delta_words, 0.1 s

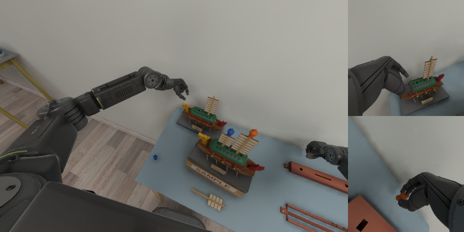R 657 658 277, 23 97 -8, 33 0 94, 14, tips 13 24 104, 20 50 105, 5 51 105, -8 33 49, -18 34 44. L 52 465 480, 54 81 -24, -47 5 -88, 11, tips 13 -22 104, 13 -56 105, 5 -37 62, -8 -34 55, -18 -33 50. Base. Head 15 52. Camera 714, 0 79 61, 100 0 0

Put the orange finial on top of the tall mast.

R left 11 up 7 away 5 tipaway 2 ccw 2 tipright 1 close 14t501512496i499494498m500494498r500500499l500500500 L right 0 close 1t500500500i500500500m500501500r500500500l500500500 B500500500
